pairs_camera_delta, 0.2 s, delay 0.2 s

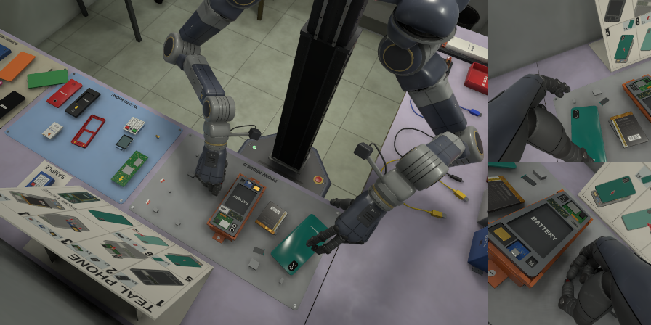R -71 67 966, 4 50 86, -26 84 -48, 0, tips 18 34 106, 19 54 108, 6 44 68, -10 41 61, -21 40 55. L 181 137 752, -39 26 88, 50 -74 44, 96, tips 15 12 123, 23 -106 124, 6 -106 125, -10 -40 66, -22 -39 60. Base. Camera 880, 5 -48 -87

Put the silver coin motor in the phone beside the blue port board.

R: position x=+31 y=-19 z=-35 rotation rx=-0.1 ry=+0.0 rz=-0.1 grip=+1 thumb thumb_x=+0 thumb_y=+2 thumb_z=-1 index index_x=+1 index_y=-3 index_z=-1 middle middle_x=+0 middle_y=+0 middle_z=+0 ring ring_x=+0 ring_y=+0 ring_z=+0 little little_x=+0 little_y=+0 little_z=+0 | L: position x=+0 y=+0 z=+0 rotation rx=+0.0 ry=+0.1 rz=+0.0 thumb thumb_x=+0 thumb_y=+0 thumb_z=+0 index index_x=-1 index_y=+0 index_z=+0 middle middle_x=+0 middle_y=+0 middle_z=+0 ring ring_x=+0 ring_y=+0 ring_z=+0 little little_x=+0 little_y=+0 little_z=+0 | base forward=+0 left=+0 turn_left=+0.0
